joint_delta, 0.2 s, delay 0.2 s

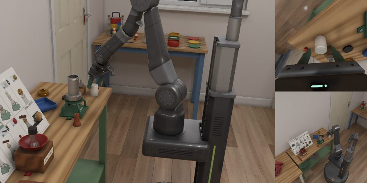R joints 20 28 108 -11 22 20, 473 -238 64, 34 -20 -92, 51 86 0, 69. Torso joints 367. Base. Camera 89 1390 737, 8 -92 -39, -99 -11 5

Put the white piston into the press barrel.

R499500499496503509444 B500500500
